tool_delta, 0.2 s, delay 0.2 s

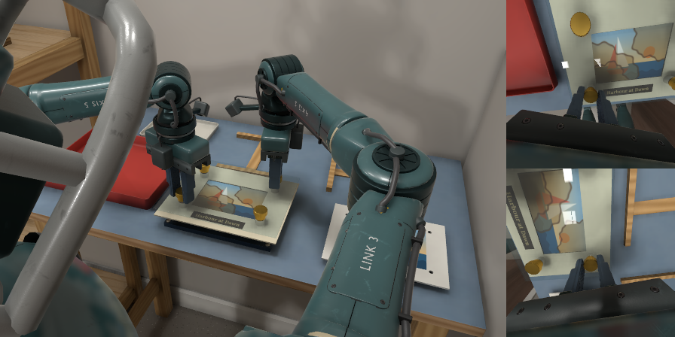R 52 477 660, 1 100 1, 16 -1 99, 24. L -121 478 611, 0 100 -1, 79 -1 -62, 24. Base. Camera 546, 1 57 82, 100 -2 0

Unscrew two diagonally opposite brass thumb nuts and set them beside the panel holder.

R500500500500500390497 L501500500500501389497 B500500500
